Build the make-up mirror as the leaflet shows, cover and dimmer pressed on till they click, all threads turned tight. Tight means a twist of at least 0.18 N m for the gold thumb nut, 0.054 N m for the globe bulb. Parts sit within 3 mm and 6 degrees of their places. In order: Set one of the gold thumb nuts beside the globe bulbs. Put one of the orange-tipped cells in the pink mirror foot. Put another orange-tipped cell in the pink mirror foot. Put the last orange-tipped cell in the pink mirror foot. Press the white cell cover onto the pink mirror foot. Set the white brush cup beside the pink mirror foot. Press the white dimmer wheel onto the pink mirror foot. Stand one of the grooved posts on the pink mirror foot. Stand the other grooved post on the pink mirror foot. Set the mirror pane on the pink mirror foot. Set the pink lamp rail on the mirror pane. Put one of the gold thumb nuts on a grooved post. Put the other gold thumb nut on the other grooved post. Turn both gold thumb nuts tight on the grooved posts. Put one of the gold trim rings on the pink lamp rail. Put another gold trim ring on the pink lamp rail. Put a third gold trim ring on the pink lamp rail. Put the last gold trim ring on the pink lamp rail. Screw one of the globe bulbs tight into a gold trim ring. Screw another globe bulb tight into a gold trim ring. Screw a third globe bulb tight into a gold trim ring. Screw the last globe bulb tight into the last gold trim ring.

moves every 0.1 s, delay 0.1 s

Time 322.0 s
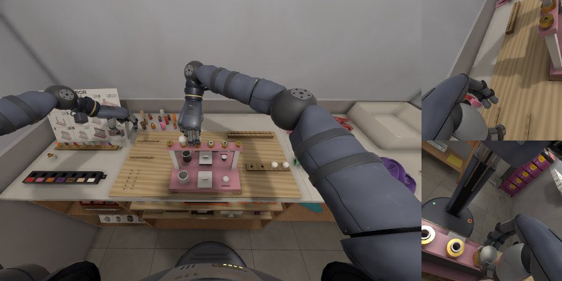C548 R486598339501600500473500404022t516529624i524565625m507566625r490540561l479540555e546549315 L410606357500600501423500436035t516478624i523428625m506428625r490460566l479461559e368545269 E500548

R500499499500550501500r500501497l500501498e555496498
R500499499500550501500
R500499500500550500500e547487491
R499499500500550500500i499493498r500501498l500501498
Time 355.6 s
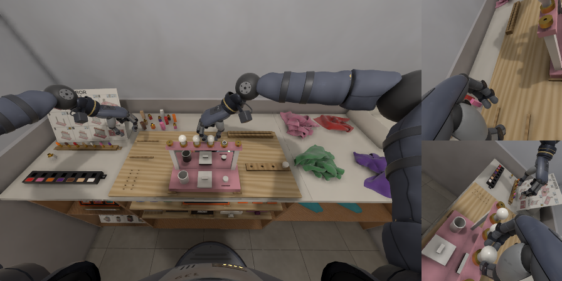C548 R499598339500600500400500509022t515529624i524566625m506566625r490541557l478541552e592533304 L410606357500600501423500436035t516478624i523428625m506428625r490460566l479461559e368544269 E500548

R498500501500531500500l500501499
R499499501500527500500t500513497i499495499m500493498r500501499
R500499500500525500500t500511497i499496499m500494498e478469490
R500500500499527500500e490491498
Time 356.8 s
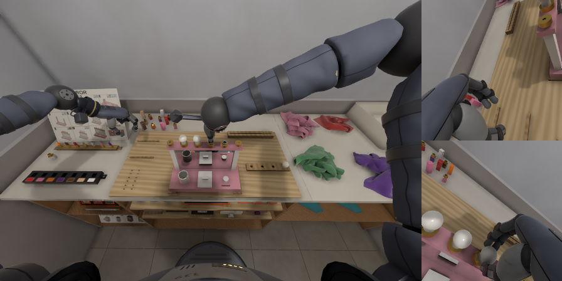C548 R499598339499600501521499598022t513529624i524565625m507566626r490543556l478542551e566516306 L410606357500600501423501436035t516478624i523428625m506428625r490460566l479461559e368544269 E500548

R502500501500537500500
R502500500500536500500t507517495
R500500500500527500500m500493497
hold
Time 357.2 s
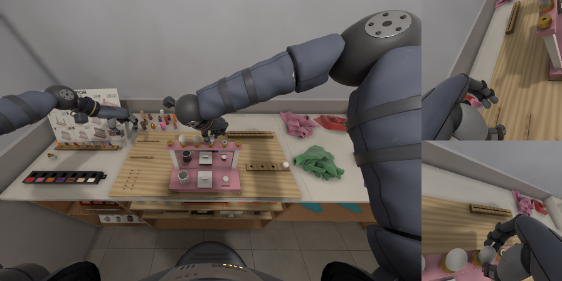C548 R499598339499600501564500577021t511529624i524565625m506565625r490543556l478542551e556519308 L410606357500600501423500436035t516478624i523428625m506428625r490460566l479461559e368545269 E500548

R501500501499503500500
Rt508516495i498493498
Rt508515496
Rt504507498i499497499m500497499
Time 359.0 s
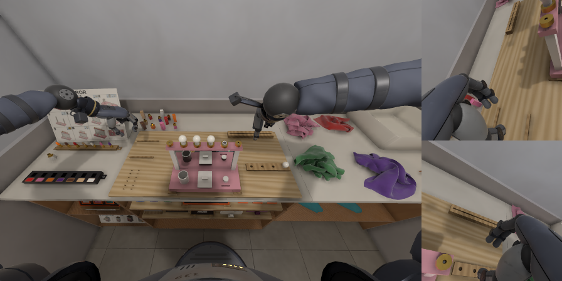C548 R544593341499600500527500596042t514518624i523575626m506575625r490540565l478540558e605518288 L410606357500600501423501436035t516478624i523428625m506428625r490460566l479461559e368545269 E500548

R559531503500477500500e556558450
R555539504501477499500l501499501
R549545503501477499500e527541459
R544549502500477499500e518532467
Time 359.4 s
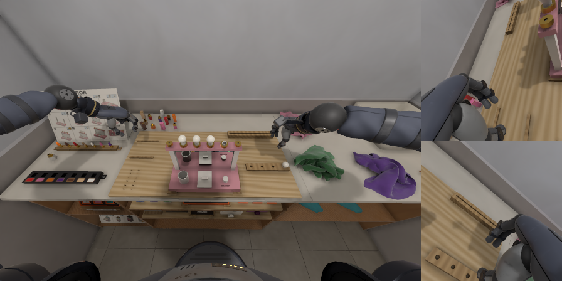C548 R568607343499600500493500600042t515518624i523575626m506575625r490540566l479539559e628539268 L410606357500600501423500436035t516478624i523428625m506428625r490460566l479461559e368545269 E500548

R543550502500478500500e511526476
R540548502501479500500e507519484
R537546502501481500500e503516495
R530540502501485500500e500512501
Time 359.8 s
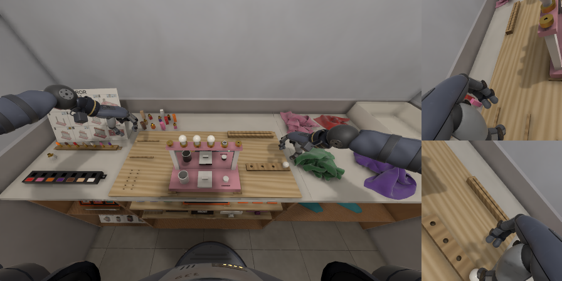C548 R588631343499600500459500591042t515518624i523575626m506575625r490540566l479539559e634552257 L410606357500600501423501436035t516478624i523428625m506428625r490460566l479461559e368544269 E500548

R519531502501490499500
R508520501501495499500
R502509500
hold
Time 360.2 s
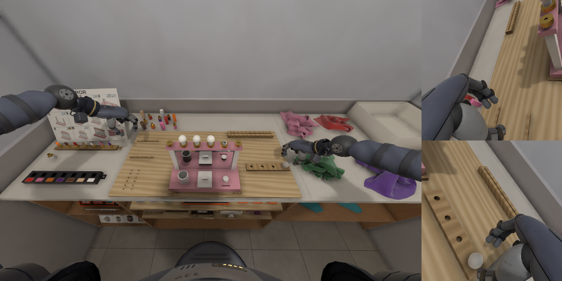C548 R593640344499600501451499587042t515518624i523575626m506575625r490540566l479539559e633554258 L410606357500600501423500436035t516478624i523428625m506428625r490460566l479461559e368544269 E500548

hold
hold
R499507499499499500500
R499514498
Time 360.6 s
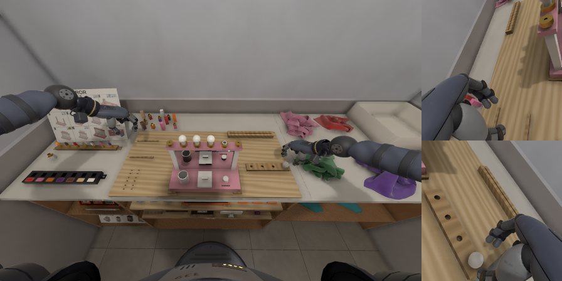C548 R593641344500600500451500587042t515518624i523575626m506575625r490540566l479539559e633555259 L410606357500600501423500436035t516478624i523428625m506428625r490460566l479461559e368544269 E500548

R500520499
R500522499
R500518500
R500511500500500499500
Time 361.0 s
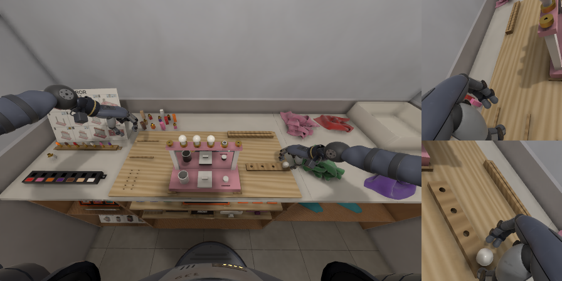C548 R593649343499600500450500587042t515518624i523575626m506575625r490540566l479539559e632557262 L410606357500600501423500436035t516478624i523428625m506428625r490460566l479461559e368544269 E500548

R499505500
hold
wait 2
Rt500508500i500494500m500492500
Rt500512500m500489500
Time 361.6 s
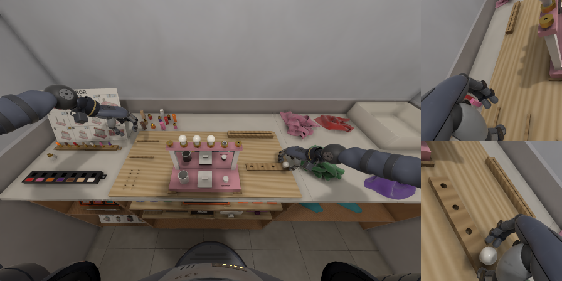C548 R593651343500600500450500587042t515518624i523575626m506575625r490540566l479539559e632557263 L410606357500600501423500436035t516478624i523428625m506428625r490460566l479461559e368544269 E500548

Rt500510500i500494500m500495500
Rt500504500i500494500m500496500
Rt500501499i500498499m500498499
Rt500505498i500497499m500495498r500500499l500500499
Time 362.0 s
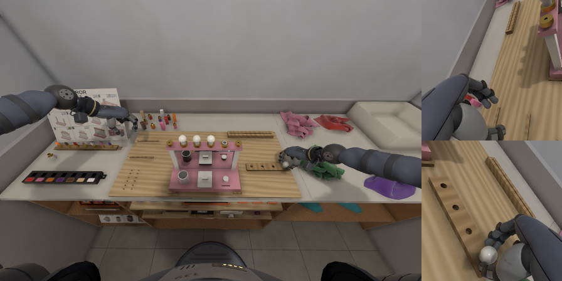C548 R593651343500600500450500587026t515527625i524568626m506568626r490540566l479539559e632557263 L410606357500600501423500436035t516478624i523428625m506428625r490460566l479461559e368544269 E500548

Rt501511497i499496499m500494498r500500497l500500497
Rt501512497i499496499l501500497
R500495500i499495499m500493498r500500497
R500485500500499500500r500500497l501501498
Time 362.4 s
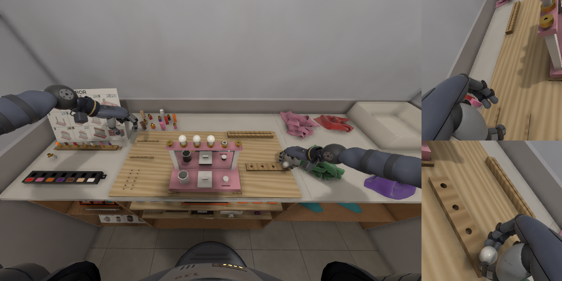C548 R593651343500600500450500587023t516528624i523566625m507566625r490540563l479539557e632557263 L410606357500600501423500436035t516478624i523428625m506428625r490460566l479461559e368544269 E500548

R495472500500492500500l500500498
R486459499500480500500t500511497i500495499m499493498r500500497l500500498
R478450498500468500500l500500498
R471445498500459501500r499501497l500501498e497491511
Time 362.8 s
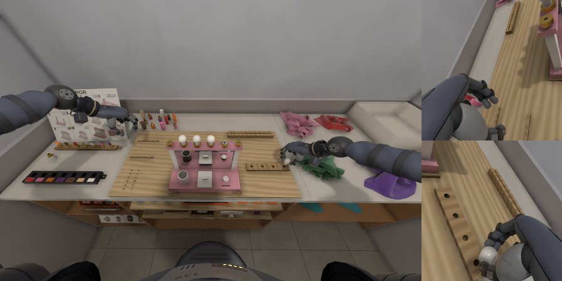C548 R591640343501600500439501579023t516528624i523566625m507566625r491540560l479539554e633555260 L410606357500600501423500436035t516478624i523428625m506428625r490460566l479461559e368544269 E500548

R467444498499455501500e491488522
R466443499499454500500e487486530
R466445498499454500500r500501499l500501499e482486537
R466447498499454500500e478484540 Le500503500
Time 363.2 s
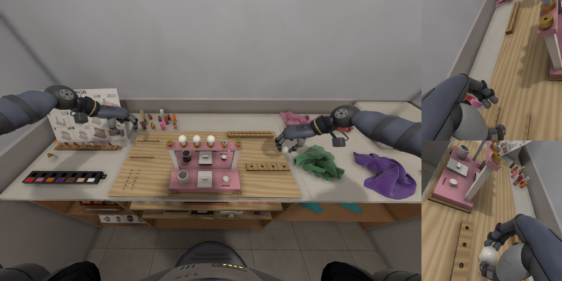C548 R578616342500600500404500529023t516528624i524565625m506566625r490541558l479540552e630551267 L410606357500600501423500436035t516478624i523428625m506428625r490460566l479461559e368544269 E500548

R464452498499454500500e472483542
R460458498499454500500r500501499l500501499e465485546
R455466498499454500500e459486546
R450474497499455500500e453487545
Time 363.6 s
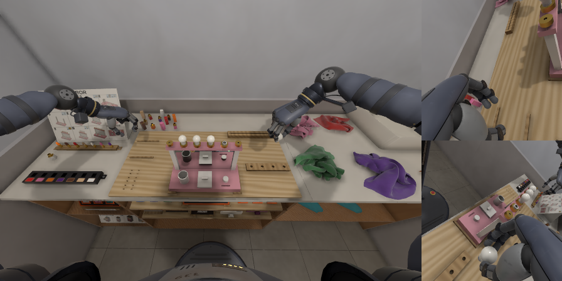C548 R563596342500600500407500463023t516528624i524565625m506566625r490542557l478541551e619544285 L410606357500600500423500436035t516478624i523428625m506428625r490460566l479461559e368545269 E500548

R446481496500455500500e447488543
R443488496500455500500t500509498i499497499r500501499e441492540
R442496496500457500500t500510498i499496499e437497536
R443501496500460500500t500511497m500493497e436500530
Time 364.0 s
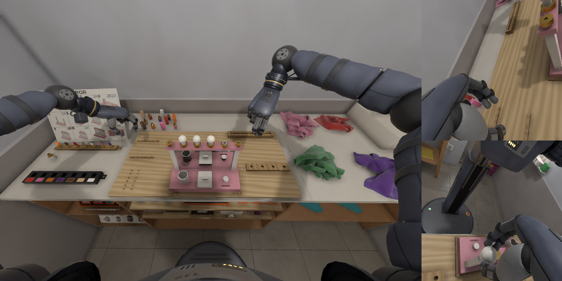C548 R540587340500600500451500413023t515528624i524565625m506566625r490543556l478542551e597539303 L410606357500600501423500436035t516478624i523428625m506428625r490460566l479461559e368545269 E500548

R449504496500464500500t500510498e440500522
R456508496500469500500t499509498i500497499m500494498e447503515
R467511497500477500500e460506509
R480514498500486500500e475506505
